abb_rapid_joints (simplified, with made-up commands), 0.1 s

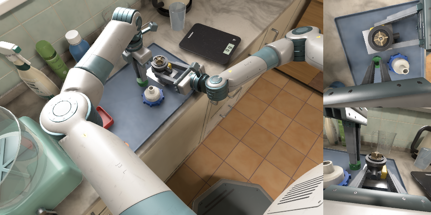R joints 60 29 -90 114 -12 -71 -93, 707 -29 973, 92 23 -31, 25 -97 0, 66. L joints 88 16 -92 70 89 -87 154, 718 68 992, 0 0 -100, -99 -17 0, 17. Torso joints 770. Base. Camera 217 254 1650, 44 -22 -87, -57 -82 -8
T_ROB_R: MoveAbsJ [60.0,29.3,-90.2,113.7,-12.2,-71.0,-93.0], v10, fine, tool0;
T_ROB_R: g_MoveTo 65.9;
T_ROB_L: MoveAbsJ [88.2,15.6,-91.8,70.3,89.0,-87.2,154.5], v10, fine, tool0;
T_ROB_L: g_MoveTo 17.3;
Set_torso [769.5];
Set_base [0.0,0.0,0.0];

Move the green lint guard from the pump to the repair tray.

T_ROB_R: MoveAbsJ [60.0,29.3,-90.2,113.7,-12.4,-71.0,-93.0], v10, fine, tool0;
T_ROB_R: g_MoveTo 55.8;
T_ROB_L: MoveAbsJ [88.2,15.6,-91.8,70.2,89.0,-87.2,154.4], v10, fine, tool0;
T_ROB_L: g_MoveTo 26.1;
